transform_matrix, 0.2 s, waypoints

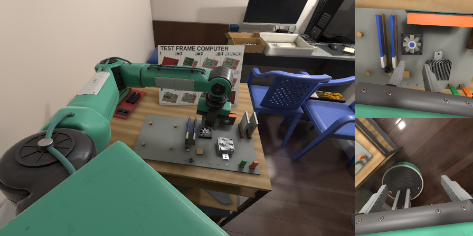R 442 -236 283, 0 0 -100, 0 -100 0, 110. L 501 209 100, 0 1 -100, 41 -91 -1, 37. Base. Head 40 47. Camera 116 51 574, 52 44 -73, 64 -77 0
right matrix: 1.000 0.000 -0.002 0.442 0.000 -1.000 -0.001 -0.236 -0.002 0.001 -1.000 0.283; gripper: 0.110
left matrix: 0.912 0.411 0.005 0.501 0.411 -0.912 0.010 0.209 0.008 -0.007 -1.000 0.100; gripper: 0.037
base: 0.000 0.000 0.000
head: 0.697 0.822

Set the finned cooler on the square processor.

right matrix: 1.000 0.000 -0.001 0.442 0.000 -1.000 0.000 -0.237 -0.001 0.000 -1.000 0.283
left matrix: 0.841 0.541 -0.004 0.510 0.541 -0.841 0.005 0.153 -0.001 -0.006 -1.000 0.097
